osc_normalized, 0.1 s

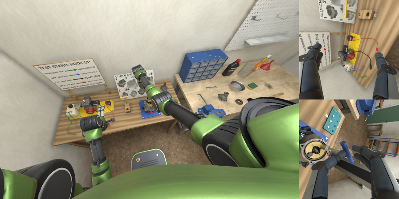R 597 -144 1114, -58 -56 -59, -42 -41 81, 17, tips 0 -17 144, 12 15 146, -12 19 146. L 447 248 1147, 76 5 -64, -64 -4 -76, 126, tips 0 75 145, 12 -74 147, -12 -74 147. Base. Head -12 58. Camera 102 -14 1833, 52 -11 -85, -21 -98 0

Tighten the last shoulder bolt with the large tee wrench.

[-0.004, 0.019, 0.026, 0.001, 0.000, 0.247, 0.71, 0.000, 0.000, 0.000, 0.000, 0.009, 0.000, 0.000, 0.000, 0.000, 0.000, 0.000, 0.000, 0.000, 0.000, 0.000, -1.00, 0.000, 0.000, 0.000, 0.000, 0.000, 0.000, 0.000, 0.000, 0.000, 0.000, 0.000, 0.000, 0.000, 0.000]
